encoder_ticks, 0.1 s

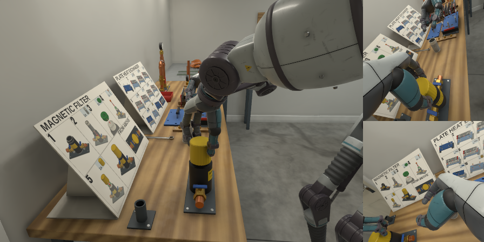R joints 26 46 -8 138 27 -64 107, 625 -207 202, 47 73 -50, 77 -62 -18, 20, tips 21 30 153, 23 85 155, 9 54 93. L joints 127 39 -118 101 115 -35 -30, 700 34 155, -1 0 -100, -23 97 1, 51, tips 24 -23 153, 31 -93 155, 6 -95 154. Torso joints 465. Base. Camera 900 555 457, -25 -89 -39, -96 28 -3
2341,2570,1956,3615,2351,1321,3264,20,21,30,153,23,85,155,9,54,93,3489,2488,709,3196,3357,1649,1707,51,24,-23,153,31,-93,155,6,-95,154,465,0,0,2048

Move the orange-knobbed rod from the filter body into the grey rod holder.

2344,2569,1953,3612,2350,1319,3264,20,22,31,153,22,85,155,8,54,93,3567,2465,601,3238,3239,1762,1961,35,21,-39,150,30,-83,153,6,-87,153,465,0,0,2048
